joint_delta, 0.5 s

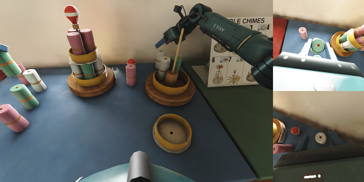R joints 91 20 -79 44 -82 57 -22, 738 -118 143, 52 47 -71, 67 -75 0, 66. L joints 110 89 -84 107 -96 72 19, 482 466 226, 71 0 -70, 0 -100 0, 45. Torso joints 260. Base. Head 1 43. Camera 112 2 393, 73 2 -68, 2 -100 0

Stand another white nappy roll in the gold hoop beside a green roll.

R496495492501486481524500 L571390472636458577744497 B500500500
